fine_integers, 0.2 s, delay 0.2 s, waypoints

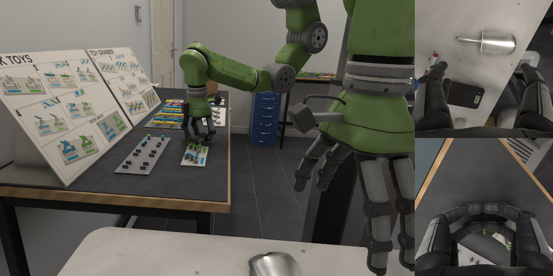R 378 -116 805, -6 -3 -100, -46 89 0, 0, tips 18 -7 130, 18 6 129, -18 7 131, -18 -7 131. L 290 443 917, 0 0 -100, 0 -100 0, 126, tips 18 74 147, 18 -74 147, -18 -74 147, -18 74 147. Base. Camera 514 687 1108, -19 -92 -34, -98 19 4
37815,-11561,80488,7205,-29900,303,0,1842,-735,12989,1842,611,12945,-1842,717,13087,-1842,-750,13093,29034,44297,91698,31402,-3,-30,12610,1843,7400,14657,1842,-7408,14653,-1842,-7408,14653,-1842,7408,14653,0,0,0

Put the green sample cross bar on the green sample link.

37893,-11566,82868,7393,-29871,305,53,1842,-668,12935,1842,389,12838,-1842,314,12853,-1842,-343,12861,28997,44351,91702,31408,-3,-13,12610,1843,7400,14657,1842,-7408,14653,-1842,-7408,14653,-1842,7408,14653,-2,0,2
